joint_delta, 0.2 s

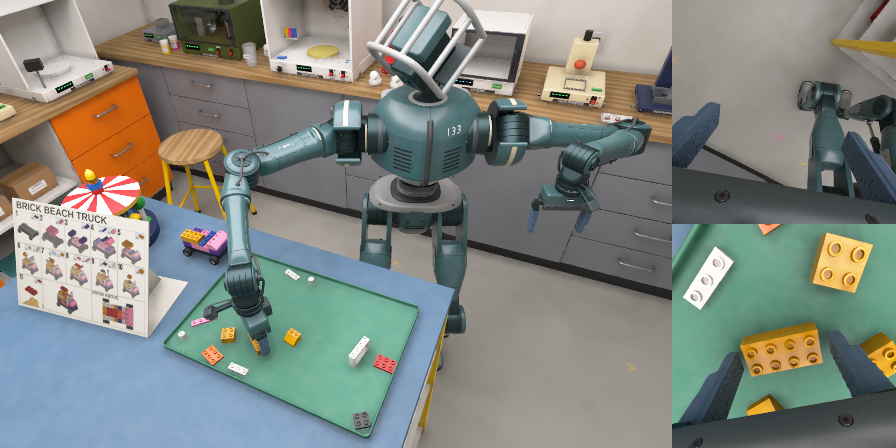R joints 96 53 -114 70 -80 73 70, 532 -414 28, -1 0 -100, -83 -56 1, 77. L joints 134 96 -120 144 -81 102 -130, 249 328 148, 0 1 -100, 0 -100 -1, 110. Torso joints 384. Base. Camera 1116 -137 906, -75 -9 -66, -8 100 -5

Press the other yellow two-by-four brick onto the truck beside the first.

R500500500500500500500474
